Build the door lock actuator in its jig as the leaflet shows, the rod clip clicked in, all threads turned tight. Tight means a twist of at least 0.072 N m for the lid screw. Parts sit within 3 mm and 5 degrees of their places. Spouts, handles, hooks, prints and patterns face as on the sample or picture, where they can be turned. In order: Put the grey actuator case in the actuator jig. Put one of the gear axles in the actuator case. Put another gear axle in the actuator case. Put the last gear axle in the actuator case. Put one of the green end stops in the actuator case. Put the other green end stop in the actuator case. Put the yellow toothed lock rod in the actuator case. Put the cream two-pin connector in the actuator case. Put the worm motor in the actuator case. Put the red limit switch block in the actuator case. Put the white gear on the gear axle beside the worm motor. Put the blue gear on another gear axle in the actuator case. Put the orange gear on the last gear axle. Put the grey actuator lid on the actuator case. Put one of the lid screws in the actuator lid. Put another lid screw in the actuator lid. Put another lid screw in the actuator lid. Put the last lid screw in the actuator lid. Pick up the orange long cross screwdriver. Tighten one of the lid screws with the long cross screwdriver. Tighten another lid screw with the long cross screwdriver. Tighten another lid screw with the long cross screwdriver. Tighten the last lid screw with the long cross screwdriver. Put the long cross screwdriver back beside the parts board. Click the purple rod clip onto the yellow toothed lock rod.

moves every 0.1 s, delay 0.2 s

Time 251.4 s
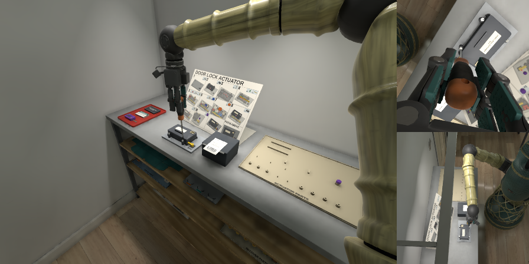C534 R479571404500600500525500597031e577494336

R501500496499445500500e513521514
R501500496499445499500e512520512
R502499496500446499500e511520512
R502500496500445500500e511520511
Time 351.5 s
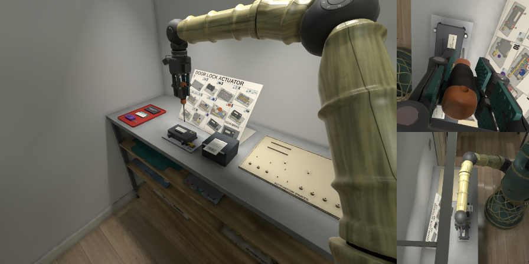C534 R482566429500600500564500577030e566501344

R514498487499448500500e528511502
R515498486499448500500e529513502
R516499486500449500500e529513501
R515503488500454500500e525512501
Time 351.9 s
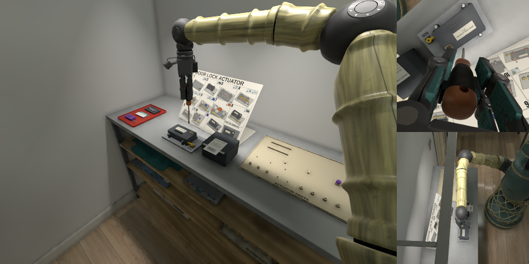C534 R488566423500600500492500600030e578505345

R512506489499463499500e521513502
R507509493499476499500e513510502
R503510498500489500500
R500506499
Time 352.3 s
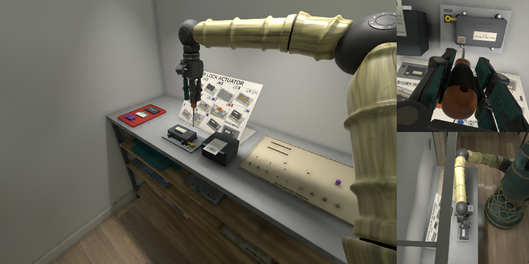C534 R494568418500600500435500576030e589511345

hold
hold
hold
R500504501499495500500
R501508502499489500500
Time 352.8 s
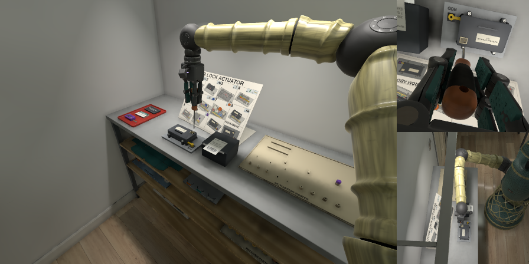C534 R494570418500600500431499572030e591512346

R502511503500487500500
R502510502500488500500
R501509500500492500500
R500508500500500500500
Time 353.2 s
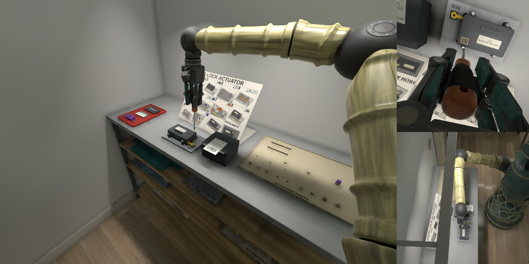C534 R495573419500600500422500563030e592514347

R499505499500517500500e499499500
R498503499501533500500e496493497
R497503499500545500500
R496503500500552500500e490485494
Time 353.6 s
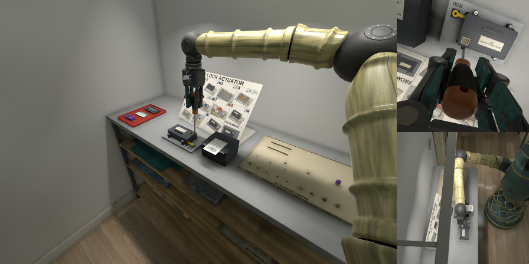C534 R495576419500600500424500566030e592515347

R496503500500554500500e489484494
R496503501500555501500e488484493
R497503502500555501500e487483492
R498503502500555501500
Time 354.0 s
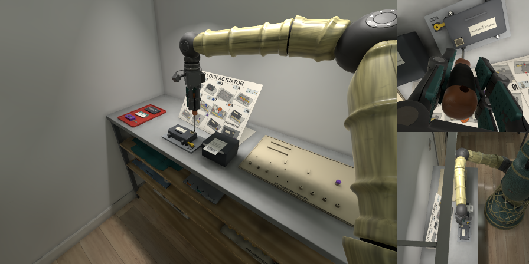C534 R494576419501600501486499599030e588509345

R498503502500555501500e486483491
R499503502500555501500
R500503503500555501500e485484491
R500503503500555501500
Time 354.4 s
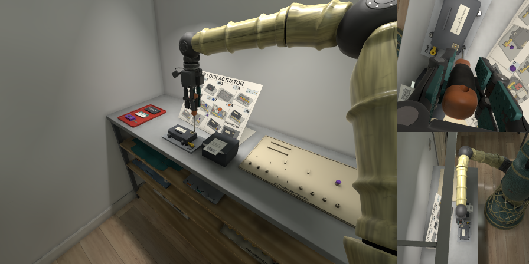C534 R493576420500600501563499578030e582501340

R500503502500555501500
R501503501500555500500e481483488
R501503501500555500500
R502503501500555501500e479483487
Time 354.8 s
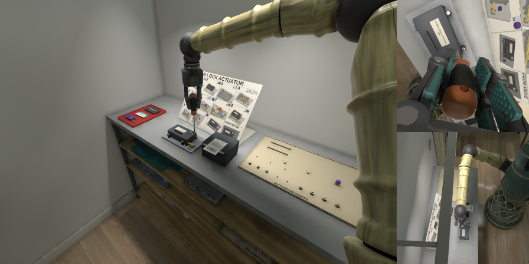C534 R494576421500600500598500518030e575493335

R501503500501555500500
R501503499501554500500e474483485
R500503498501555500500
R500503499500551500500e473487486
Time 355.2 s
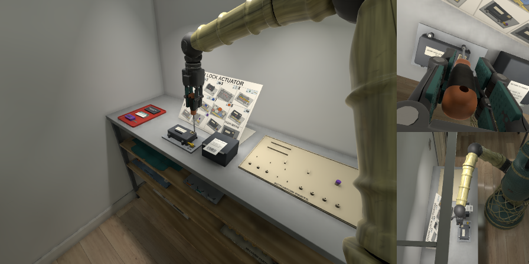C534 R495576422500600500581500442030e565485330

R500503500500533500500
hold
R500503500500503500500
hold
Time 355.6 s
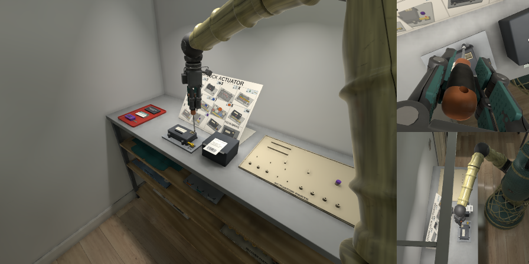C534 R495576421500600500517500402030e556480324

hold
R500501500500498500500
R500499501500495500500
R499496501500488500500
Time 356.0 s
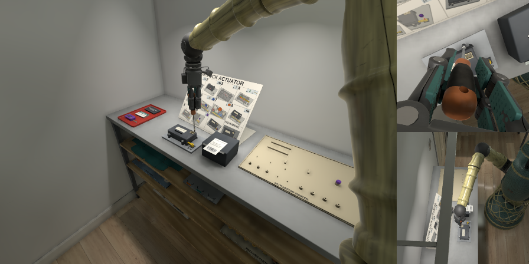C534 R495576421500600500515500401030e555479324

R499493500500478500500
R498493499500462500500e522509510
R498497499500448500500e529516516
R499500499499442500500
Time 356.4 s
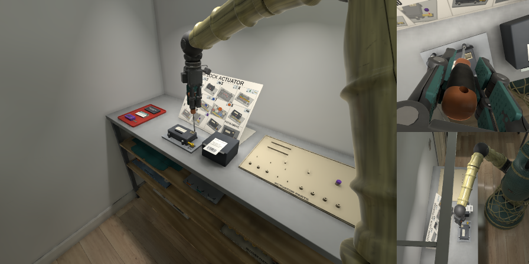C534 R495575421500600500534500406030e558480324

R499500499499441500500e528520517
R498499497500442500500
R499500498500442500500e524520515
R500501498499443500500
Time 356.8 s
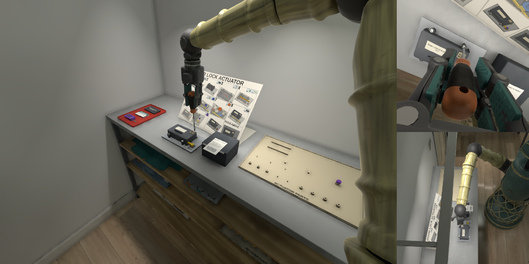C534 R494574421500600500592500461030e570487331

R500501498499443499500e521522515
R500500498500443500500
R501500498500443500500
R501500498499445500500e515520511
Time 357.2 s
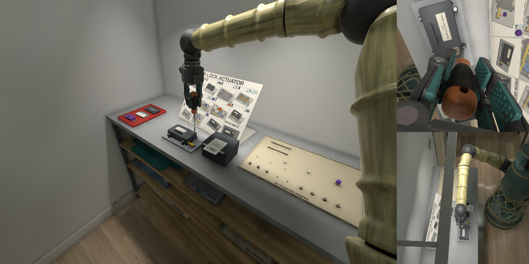C534 R494574420500600500590500545030e580496337

R500500499499445500500
R501500500500446500500e513520511
R502499500500446499500
R502500499500446499500e510519510
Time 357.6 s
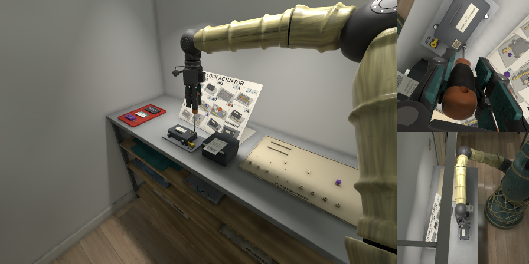C534 R495574419500600500526500596030e587504342

R501501500499445500500
R501501501499445500500e508518509
R501500501500446500500
R501500501500447500500e506516508
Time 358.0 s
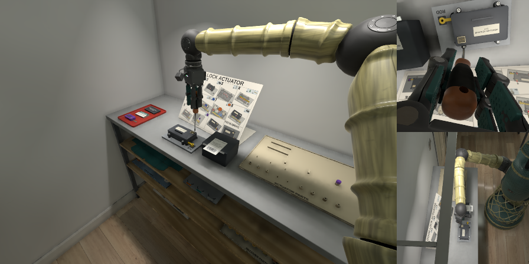C534 R495574419500600500448500585030e591513346

R501499501500448499500
R500500502500449499500e503516507
R499502501500457500500
R499506500499472500500
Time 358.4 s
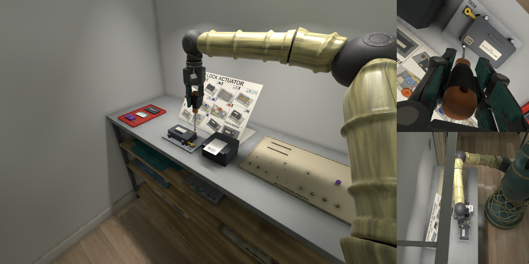C534 R496574420500600500403500523030e594519349

R500506499500496500500
R499504498500523500500e501497498
R499503497501541500500e499491496
R498503496500549500500
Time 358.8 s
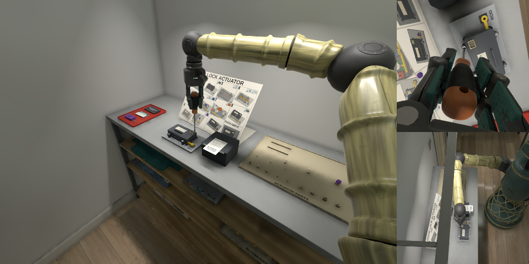C534 R496576420500600500402500483030e594523351

R497503497500552500500e495486494
R496503497500554500500
R495503498499556501500e491485494
R496503500499556501500e491486494
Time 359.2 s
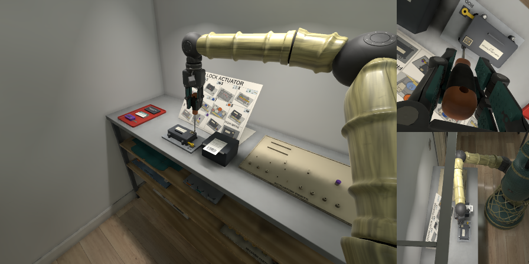C534 R496576419500600501408499539030e593518349

R496503501499555501500e490486494
R497503502500555501500e489484493
R497503502500555501500
R498503502500555501500e488483492
